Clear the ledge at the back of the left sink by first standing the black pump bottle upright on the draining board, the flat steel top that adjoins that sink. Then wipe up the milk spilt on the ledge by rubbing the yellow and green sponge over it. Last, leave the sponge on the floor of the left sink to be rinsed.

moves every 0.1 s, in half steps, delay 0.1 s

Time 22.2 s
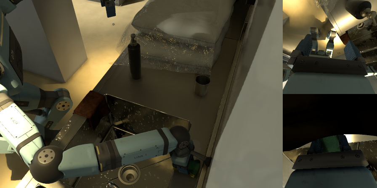C548 R531708346524597490459500409045e425648321 L453629495500600500535500406094e385598567

R471472518
R452472542
R435484563
R428498574
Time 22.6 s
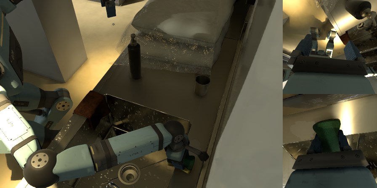C548 R522703352524597489459500409045e420646316 L453629495500600500535500407094e385598567

R428508577
R436530573e491498492
R446554567
R467578555
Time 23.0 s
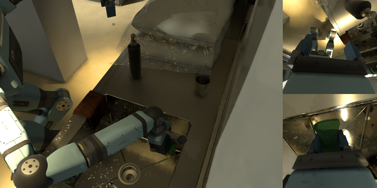C548 R509706366524597489459500409045e418646313 L453629495500600500535500407094e385598567

R486596537
R499604524
R504604520
R505604519e528532534
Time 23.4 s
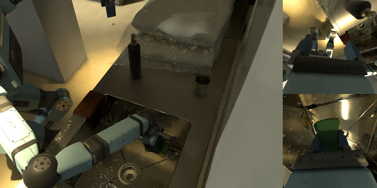C548 R505726375523597489459500409045e421652317 L453629495500600500535500406094e385598567

R505604519
R507604518
R505604516
R505602516
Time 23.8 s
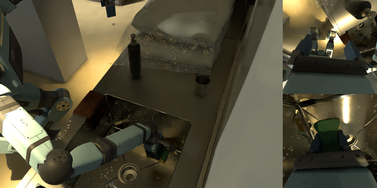C548 R506749379523597490459500409045e427661325 L453629495500600500535500407094e385598567

R505598516
R503580513e517536540
R501562507
R501542502
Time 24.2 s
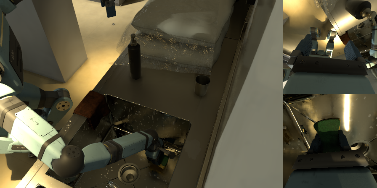C548 R507770383523597490459500409045e431671335 L453629495500600500535500406094e385598567

R500530500
R500514500
hold
R500502500
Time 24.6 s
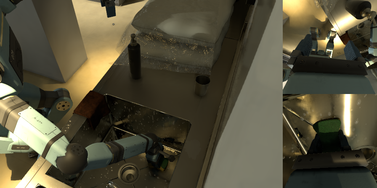C548 R507777383523597490459500409045e431675338 L453629495500600500535500407094e385598567

hold
R500502500500500500540
R500504500500500500540
R500504500500500500540
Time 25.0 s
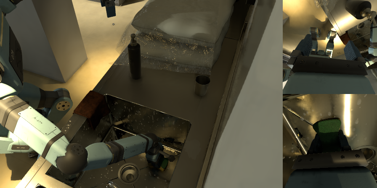C548 R507777383523597490459500409045e431675338 L453629495500600500535500407094e385598567

R500504500500500500540
R500502500500500500523
hold
R500496500
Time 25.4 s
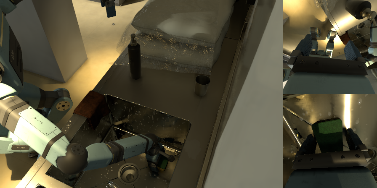C548 R507778383523597490459500409094e431675338 L453629495500600500535500406094e385598567

R500478500
R498456501
R494432502
R493416501
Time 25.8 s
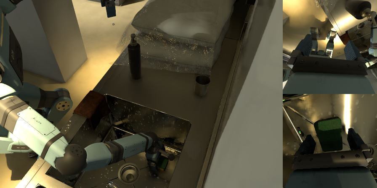C548 R507773383523597490459500409094e431673336 L453629495500600500535500406094e385598567

R494406502e489452465
R491404502e492448468
R490402500e485456466
R490402500e486460470
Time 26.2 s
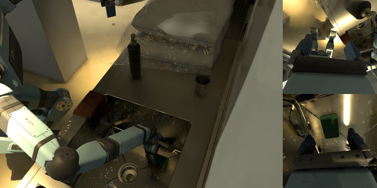C548 R505753384524597490459500409094e428663328 L453629495500600500535500407094e385598567

R490404500
R490404500
R493404501
R493402501
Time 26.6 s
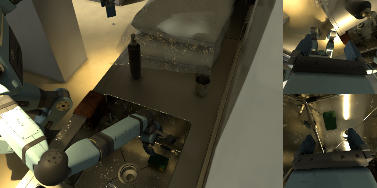C548 R503731384524597490459500409094e425654321 L453629495500600500535500407094e385598567

R490402500
R490404500
R493408501e490472488
R493418501e492474491
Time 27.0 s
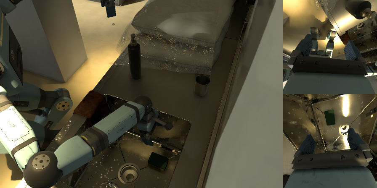C548 R500709384524597490459500409094e421648317 L453629495500600500535500407094e385598567

R493438501e495482494
R497460500e496490495
R500478500e499496498
Re500500500
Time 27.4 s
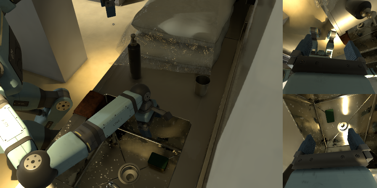C548 R499695384524597490459500409094e420644315 L453629495500600500535500407094e385597567

hold
hold
hold
hold
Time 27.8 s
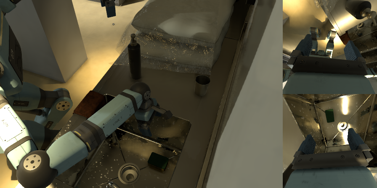C548 R499694384523597490459500409094e420644315 L453629495500600500535500407094e385597567

hold
hold
hold
hold
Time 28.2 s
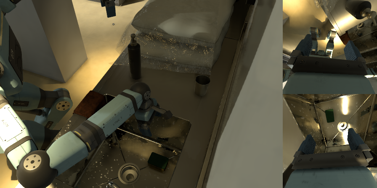C548 R499694384523597490459500409094e420644315 L453629495500600500535500407094e385597567

hold
hold
hold
hold
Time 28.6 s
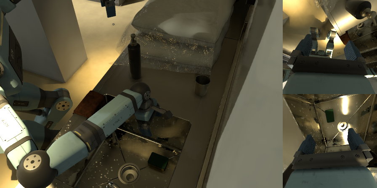C548 R499694384523597490459500409094e420644315 L453629495500600500535500407094e385597567

hold
hold
hold
hold
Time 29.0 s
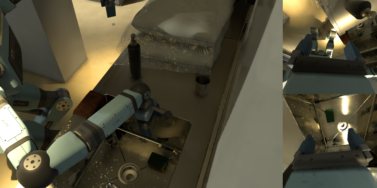C548 R499694384523597490459500409094e420644315 L453629495500600500535500406094e385597567

done
